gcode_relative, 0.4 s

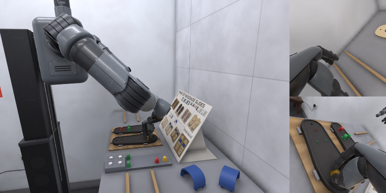R 414 5 42, 0 0 -100, -38 93 0, 7, tips 17 36 123, 25 60 124, 6 59 124, -13 42 56. L 360 404 173, 0 0 -100, -40 -92 0, 96, tips 17 12 122, 29 -106 124, 6 -107 125, -13 -40 67. Base. Camera 174 -812 479, 26 94 -23, 96 -27 -3

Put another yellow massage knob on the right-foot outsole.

T1 G91 G1 X0.4 Y1.2 Z-1.6 A0.0 B0.0 C0.0 S0.0
